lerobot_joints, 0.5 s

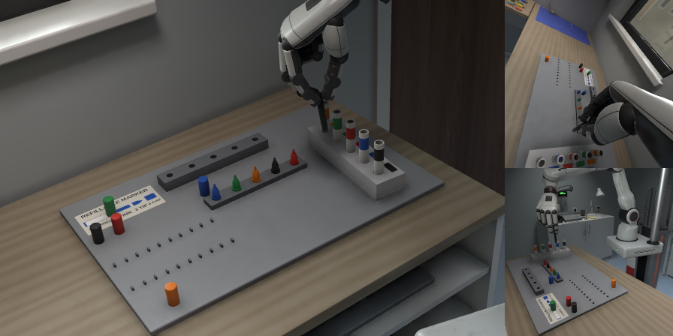R joints -3 17 91 -126 -75 118, 618 143 211, -1 -9 -100, 29 95 -9, 2, tips 21 54 177, 34 78 178, 9 78 178, -14 58 89, -30 57 80. Torso joints 510. Base. Camera -476 557 858, 80 -20 -56, -30 -95 -9
{"j1.pos": -3.3, "j2.pos": 16.5, "j3.pos": 90.7, "j4.pos": -125.6, "j5.pos": -75.3, "j6.pos": 118.5, "grip.pos": 2, "thumb_x.pos": 21.1, "thumb_y.pos": 54.2, "thumb_z.pos": 176.9, "index_x.pos": 33.7, "index_y.pos": 78.0, "index_z.pos": 177.8, "middle_x.pos": 9.1, "middle_y.pos": 77.6, "middle_z.pos": 178.3, "ring_x.pos": -14.2, "ring_y.pos": 57.9, "ring_z.pos": 88.7, "little_x.pos": -30.3, "little_y.pos": 56.8, "little_z.pos": 80.4, "t1.pos": 509.5, "forward.pos": 0.0, "left.pos": 0.0, "turn_left.pos": 0.0}

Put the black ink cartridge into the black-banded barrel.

{"j1.pos": 2.0, "j2.pos": 10.2, "j3.pos": 97.8, "j4.pos": -126.2, "j5.pos": -80.8, "j6.pos": 114.9, "grip.pos": 0, "thumb_x.pos": 21.2, "thumb_y.pos": 56.7, "thumb_z.pos": 176.3, "index_x.pos": 33.2, "index_y.pos": 76.2, "index_z.pos": 177.2, "middle_x.pos": 9.1, "middle_y.pos": 76.3, "middle_z.pos": 177.7, "ring_x.pos": -14.4, "ring_y.pos": 58.0, "ring_z.pos": 89.1, "little_x.pos": -29.7, "little_y.pos": 56.9, "little_z.pos": 80.3, "t1.pos": 509.5, "forward.pos": -0.1, "left.pos": -0.1, "turn_left.pos": 0.0}
